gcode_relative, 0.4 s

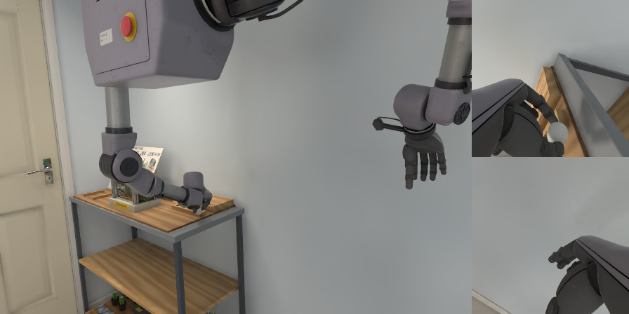R 487 -387 268, 0 0 -100, 100 0 0, 96, tips 15 -12 123, 26 105 124, 5 106 125, -16 106 122, -40 102 103. L 427 398 58, 4 60 -80, -99 -9 -11, 12, tips 15 -28 124, 22 -65 125, 5 -45 63, -12 -43 56, -28 -40 51. Base. Camera -376 -542 453, 74 66 -14, 66 -75 -4

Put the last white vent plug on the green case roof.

T2 G91 G1 X-13.4 Y18.2 Z-1.8 A-24.9 B1.6 C-0.3 S0.0
T2 M100 (thumb) -0.4 -2.9 -1.5
T2 M100 (index) 0.0 1.7 -1.3
